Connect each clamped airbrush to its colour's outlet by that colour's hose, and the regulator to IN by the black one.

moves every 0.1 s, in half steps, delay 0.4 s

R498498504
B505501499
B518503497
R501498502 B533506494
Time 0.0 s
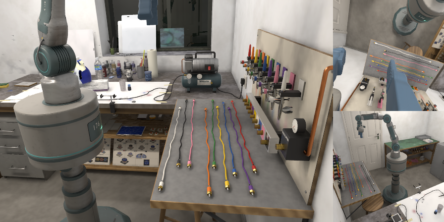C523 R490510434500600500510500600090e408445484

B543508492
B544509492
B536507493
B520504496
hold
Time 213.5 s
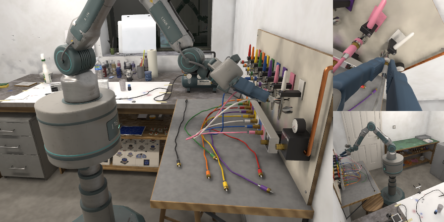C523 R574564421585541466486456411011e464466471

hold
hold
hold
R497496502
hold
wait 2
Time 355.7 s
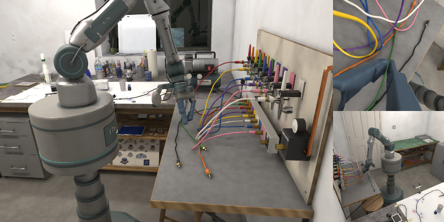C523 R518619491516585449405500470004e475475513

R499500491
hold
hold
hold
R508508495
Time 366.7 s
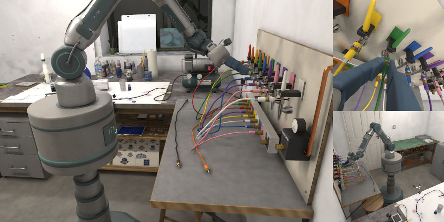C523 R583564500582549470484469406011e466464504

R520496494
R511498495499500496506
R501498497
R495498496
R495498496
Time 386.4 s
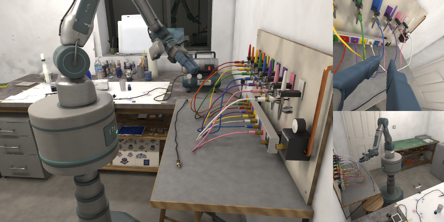C523 R525561496552551432436471429022e442451513

R460574395501536497500
R466580398501536497500
R470582400501536497500
R473584401501534497500
R474582407501532497500
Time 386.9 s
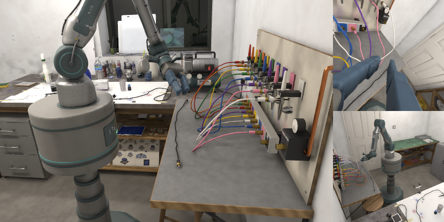C523 R510576468530552420416474452022e451455508

R480578429502526496500
R487572451502520496500
R493568471501516497500
R500566481499514496500
R502560489499512496500
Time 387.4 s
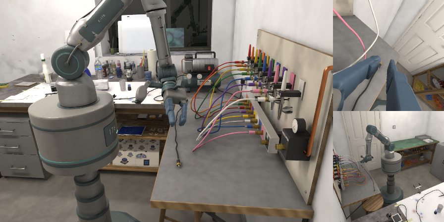C523 R503598444506551414405477479022e474471498

R502548492501510497500
R499526496
R497508499502500499500
hold
hold
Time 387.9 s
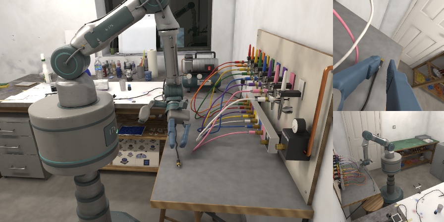C523 R503615437496551414402480492022e488487492

hold
hold
hold
R498498501
hold
hold
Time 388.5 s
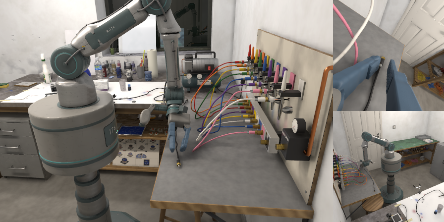C523 R503618437496552415402480493022e490490492

R498500497500500500497
R501508480
R504518462
R505524453500502500500
R502524460
R501524476
R499522491500500500490
R499514498
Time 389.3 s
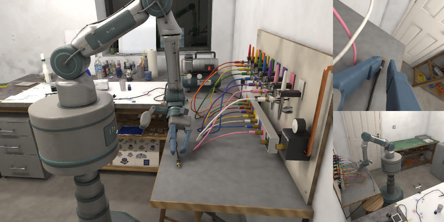C523 R503619435496552415402480493019e491492489

R496510501501500504500
hold
hold
R496508501501500502496
hold
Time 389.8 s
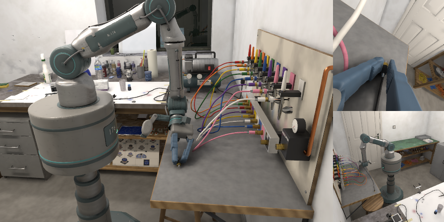C523 R504625428495551414402480494013e494497484

hold
R492486488
R487466473502498503500
R486456442501490502500
R488460417499482503500
R492470390498474504500
R499474374498468504500
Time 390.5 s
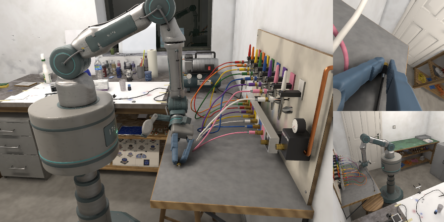C523 R504624427494552414402479494012e493497483

R512480370498460504500
R534482377498452504500
R565490402498446504500
R593496430497442502500
R611500454497440502500
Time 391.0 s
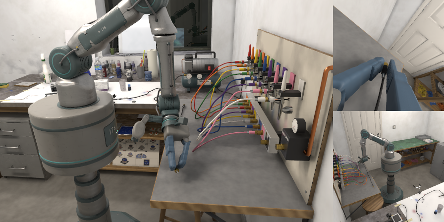C523 R502616404507552415406476477013e484488463

R616502469497440502500
R608504493498442501500
R599506519497448499500
R586504544497454499500
R578504556497460499500
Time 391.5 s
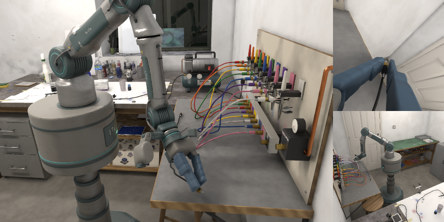C523 R521615380543552426427472438013e474489441

R571506564498464501500
R566506564498466501500
R558504560497468499500
R545504550499474498500
R528502532
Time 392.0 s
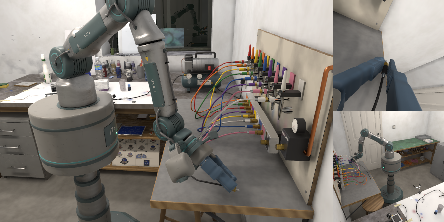C523 R543616383568551448458469415013e474493436

R510498515500494500500
hold
hold
hold
hold
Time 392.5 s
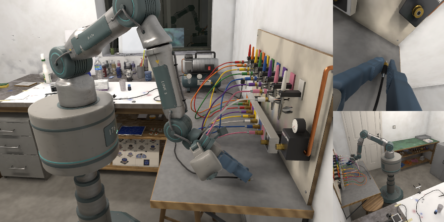C523 R558618397579551466481467407013e478497438

hold
R501496504
hold
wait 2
R508502519502500499500
R519508536502498499500
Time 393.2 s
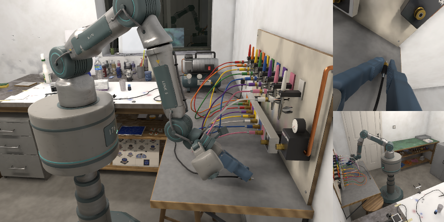C523 R558618398580551467483467407013e478497438

R526512550502498499500
R525512553
R521508553503498501500
R516504554503498501500
R511500553504498499500
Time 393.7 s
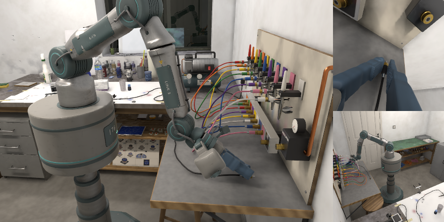C523 R561620402580551468483468407013e479498440

R506498553
R506496553503500498500
R507496555
R506494553504500499500
R505490552
